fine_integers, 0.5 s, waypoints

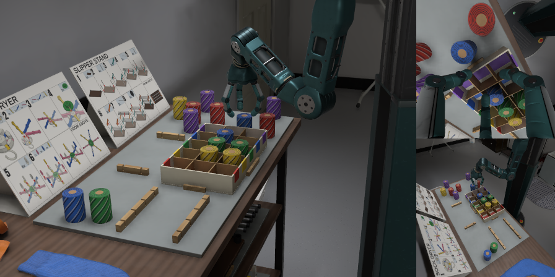R 301 -236 129, 0 1 -100, -11 99 1, 59, tips 0 -38 152, 33 19 152, -33 19 152. Base. Camera 341 1418 729, 4 -92 -39, -100 -3 -2
30111,-23551,12919,-1650,31347,156,5922,0,-3775,15209,3310,1911,15229,-3270,1888,15235,0,0,0

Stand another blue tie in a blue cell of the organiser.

29102,-30362,11873,934,31451,0,5918,0,-3698,15205,3288,1910,15221,-3250,1888,15226,-11,0,-1
